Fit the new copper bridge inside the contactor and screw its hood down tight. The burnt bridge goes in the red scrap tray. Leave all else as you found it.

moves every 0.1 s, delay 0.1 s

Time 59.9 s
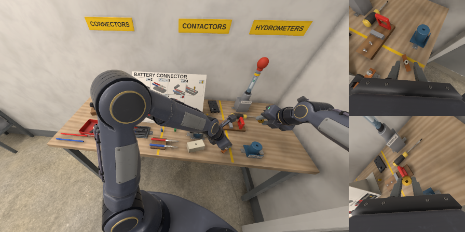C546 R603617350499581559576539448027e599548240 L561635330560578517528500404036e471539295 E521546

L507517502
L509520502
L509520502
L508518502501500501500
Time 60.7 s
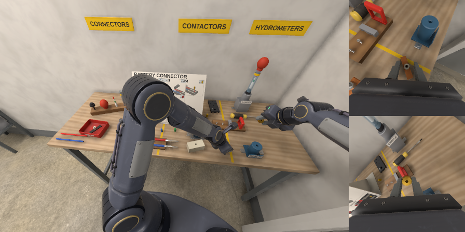C546 R603617350499581559576539448027e599548240 L567648332559579518528501404036e482545302 E521546

hold
L498500500500500500464
hold
L499499499
hold
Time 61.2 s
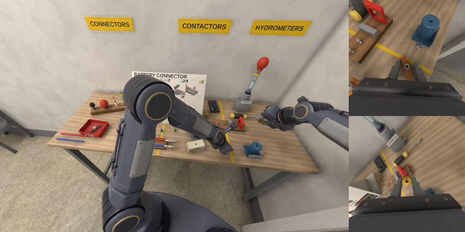C546 R603617350499581559576539448027e599548240 L567649332559579518528501404031e483545303 E521546

hold
L499499500
hold
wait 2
L499492499
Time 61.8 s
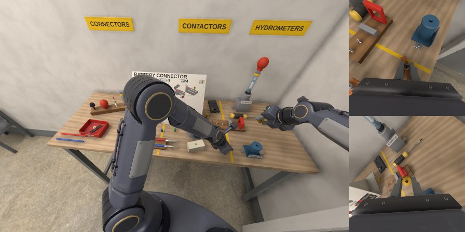C546 R603617350499581559576539448027e599548240 L567649332559579518528501404014e483545302 E521546

L498483500
L495472502500502499500
L491465504500506499500e470492500
L481462510500512500500e457496511
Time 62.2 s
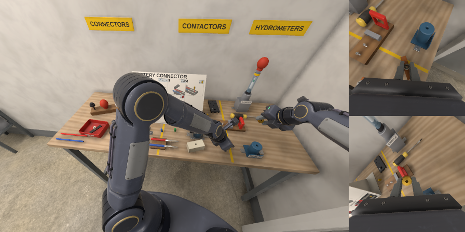C546 R603617350499581559576539448027e599548240 L566640333560579516525500403014e479542300 E521546

L473462516500517500500
L466466520500521500500
L462468522500524500500
L461472522500526500500
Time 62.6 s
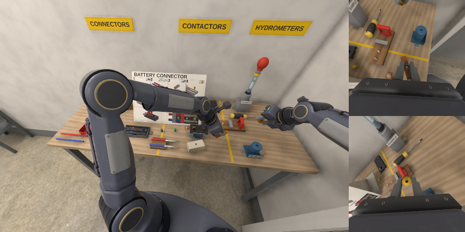C546 R603617350499581559576539448027e599548240 L554625340561579500499501400014e460542305 E521546

L462476521499525500500
L465481520499523500500
L469488517500520500500
L475497513500516500500
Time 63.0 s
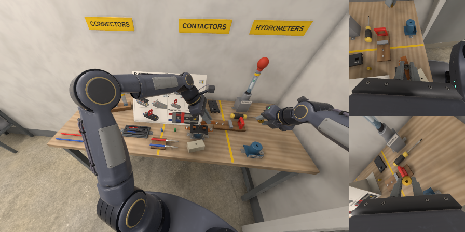C546 R603617350499581559576539448027e599548240 L539616349558579478464500407014e450545311 E521546

L482504509500512500500
L489508505500507500500
L496509501
L499506500
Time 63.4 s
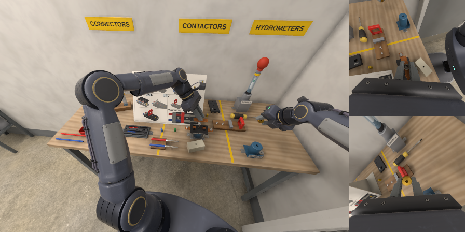C546 R603617350499581559576539448027e599548240 L532618353554579469451500413014e449549316 E521546

hold
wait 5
L500500498
L501502498
L501503499
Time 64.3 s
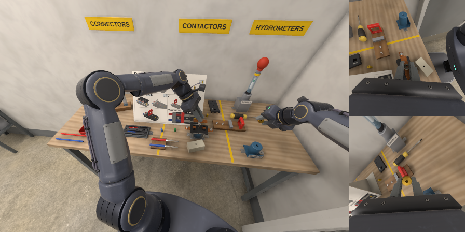C546 R603617350499581559576539448027e599548240 L532619353554579470451500413014e449549316 E521546

L500504499
L499505499
L499505499
L499505499
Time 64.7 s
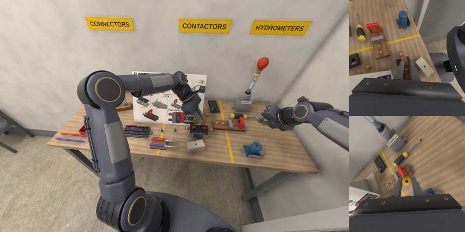C546 R603617350499581559576539448027e599548240 L532621353554579470451500413014e449550317 E521546

L500505499
L500505499
L499505499
L499505500
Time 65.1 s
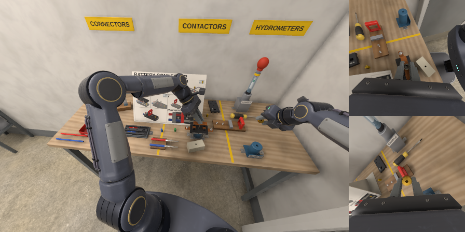C546 R603617350499581559576539448027e599548240 L532624353554579470451500413014e450550318 E521546

L499504500
L499506500
L500499500500500500500
hold
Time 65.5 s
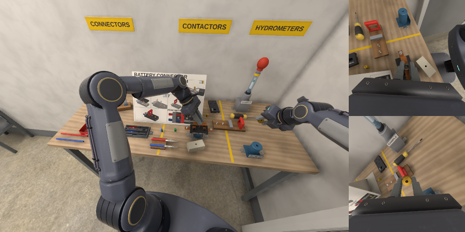C546 R603617350499581559576539448027e599548240 L532624353554578470451500413014e450551318 E521546

L500500499
hold
hold
L499498499
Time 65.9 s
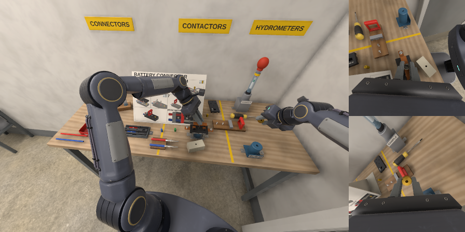C546 R603617350499581559576539448027e599548240 L532625353554578470451500413014e450551318 E521546

hold
L499499499
L498500498500499501500
L498501498
L499501499500500500500
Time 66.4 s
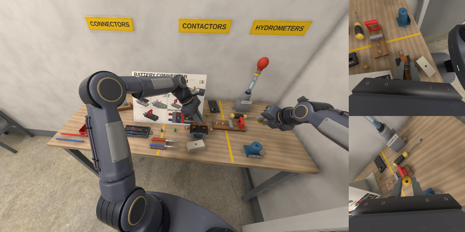C546 R603617350499581559576539448027e599548240 L532624353554579470451500413014e449550318 E521546

L499503499
L499504499
L499504499
L499505499
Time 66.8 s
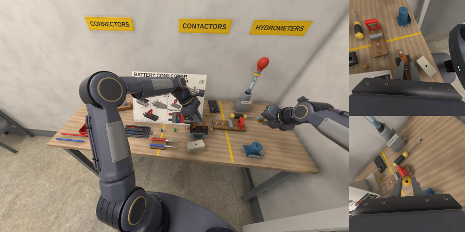C546 R603617350499581559576539448027e599548240 L532626353554579470451500413014e449551318 E521546

L499505499
L499504499
L499504499
L499505499
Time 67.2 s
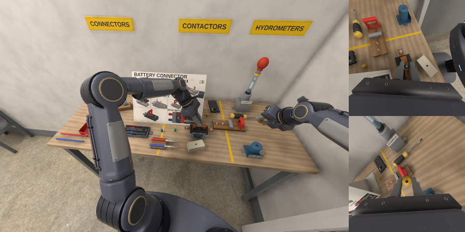C546 R603617350499581559576539448027e599548240 L532628353554579470451500413014e450551319 E521546

L499505499
L499504499
L499504499
L499504499
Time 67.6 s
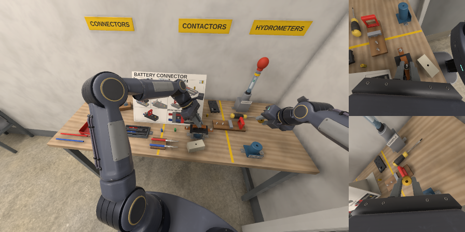C546 R603617350499581559576539448027e599548240 L532630353554579470451500413014e450552320 E521546

L499503499
hold
hold
L499499499
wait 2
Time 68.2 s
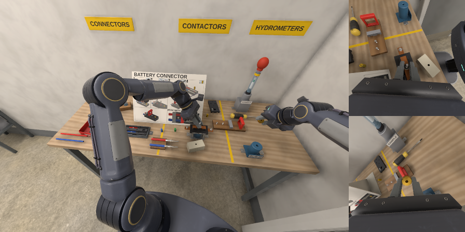C546 R603617350499581559576539448027e599548240 L532631353554579470451500413014e450552320 E521546

hold
hold
hold
hold
hold
L499499499500500500538
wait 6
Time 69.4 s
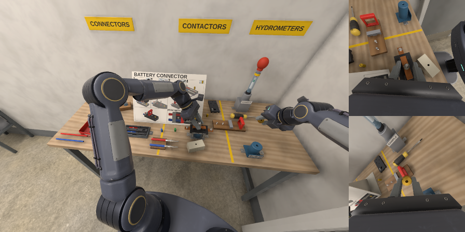C546 R603617350499581559576539448027e599548240 L532631353554579470451500413040e450552320 E521546

hold
hold
L498495500
L496489501
L494482502
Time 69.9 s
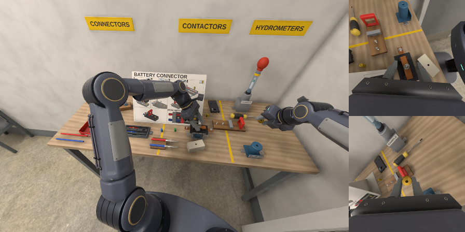C546 R603617350499581559576539448027e599548240 L532631353554579470451500413052e450552320 E521546

L492479501500499500500
L491482497500495500500
L490489490500490501500
L487495482500483501500
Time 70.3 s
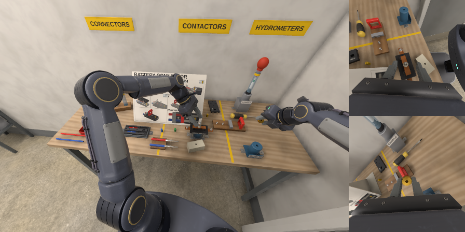C546 R603617350499581559576539448027e599548240 L529623354555579472454500411052e447549315 E521546

L485500475501478501500
L484505471501475501500
L485508469500473501500
L487510471500475502500
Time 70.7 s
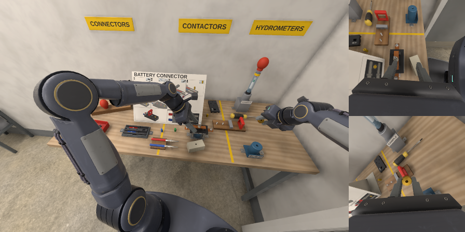C546 R603617350499581559576539448027e599548240 L523623344560580491484500401052e440541299 E521546

L488512475500478502500
L493514481500484501500
L498517487500489500500
L502516493500494500500
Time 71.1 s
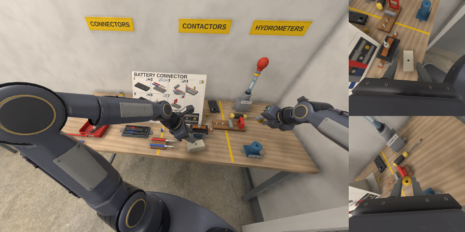C546 R603617350499581559576539448027e599548240 L518628334558581510516501401052e435538285 E521546

L503512498500498501500
L502507500
hold
hold
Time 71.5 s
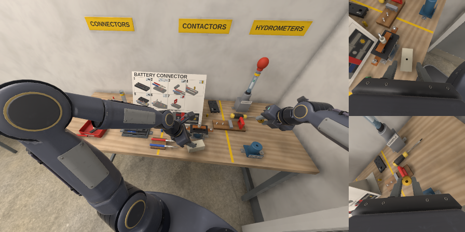C546 R603617350499581559576539448027e599548240 L519634332557581513522501402052e436538288 E521546

hold
hold
L503505500
L506511501
L509517501
